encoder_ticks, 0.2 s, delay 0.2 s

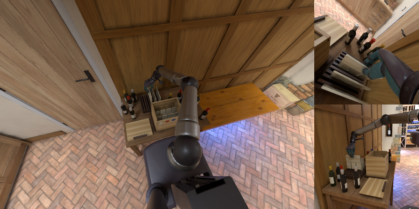R joints 26 89 58 44 -25 66 -94, 679 31 206, 0 0 -100, -2 100 0, 2, tips 15 37 124, 24 54 125, 6 54 125, -9 41 58, -21 40 52. Torso joints 878. Base. Camera 12 134 991, 53 -14 -84, -26 -97 0
2345,3060,2705,2546,1765,2804,973,2,15,37,124,24,54,125,6,54,125,-9,41,58,-21,40,52,878,0,0,2048

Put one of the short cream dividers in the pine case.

2376,2932,2736,2601,1790,2907,995,0,16,48,121,23,48,123,6,48,123,-10,42,57,-21,41,51,879,0,0,2048
